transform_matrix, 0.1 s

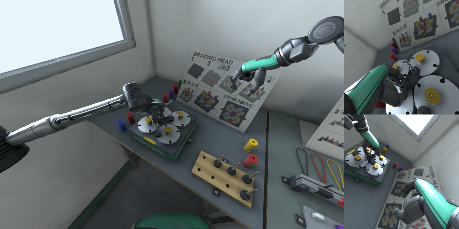R 537 -259 220, -1 0 -100, 70 71 -1, 37, tips 15 21 124, 24 73 125, 6 73 125, -10 40 66, -21 39 59. L 508 74 81, 0 0 -100, -98 20 0, 19, tips 15 -30 124, 24 -64 125, 5 -64 124, -10 -43 56, -22 -42 51. Base. Head 1 36. Camera 156 1 468, 71 1 -71, 2 -100 0
right matrix: -0.711 0.703 -0.006 0.537 0.703 0.711 -0.003 -0.259 0.002 -0.006 -1.000 0.220; gripper: 0.037; thumb: 0.015 0.021 0.124; index: 0.024 0.073 0.125; middle: 0.006 0.073 0.125; ring: -0.010 0.040 0.066; little: -0.021 0.039 0.059
left matrix: -0.200 -0.980 -0.003 0.508 -0.980 0.200 0.005 0.074 -0.004 0.004 -1.000 0.081; gripper: 0.019; thumb: 0.015 -0.030 0.124; index: 0.024 -0.064 0.125; middle: 0.005 -0.064 0.124; ring: -0.010 -0.043 0.056; little: -0.022 -0.042 0.051
base: 0.000 0.000 0.000
head: 0.017 0.628

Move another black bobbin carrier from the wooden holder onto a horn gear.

right ring: -0.010 0.040 0.065
left matrix: -0.199 -0.980 -0.002 0.507 -0.980 0.199 0.005 0.074 -0.004 0.003 -1.000 0.077; gripper: 0.004; thumb: 0.017 -0.048 0.118; index: 0.022 -0.052 0.121; middle: 0.006 -0.056 0.121; ring: -0.010 -0.043 0.055; little: -0.021 -0.041 0.051
head: 0.020 0.629
